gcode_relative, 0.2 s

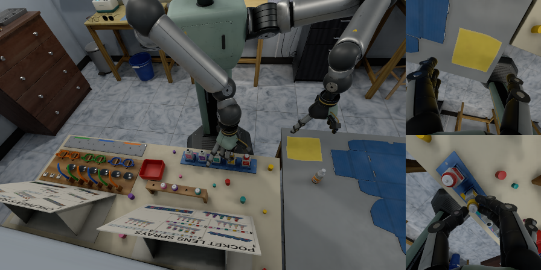R 487 54 860, 0 0 -100, 71 -71 0, 17, tips 0 -18 145, 23 13 147, 0 17 147, -23 102 129. L 418 393 890, -1 0 -100, 4 -100 0, 126, tips 0 76 145, 23 -74 147, 0 -74 147, -23 -74 147. Base. Camera 916 24 1557, -60 -9 -79, 1 99 -12

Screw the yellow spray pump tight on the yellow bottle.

T1 G91 G1 X-1.3 Y1.5 Z-0.7 A-0.1 B0.0 C-18.6 S16.1
T1 M100 (thumb) 0.0 0.9 0.4
T1 M100 (index) 0.0 -0.5 0.2
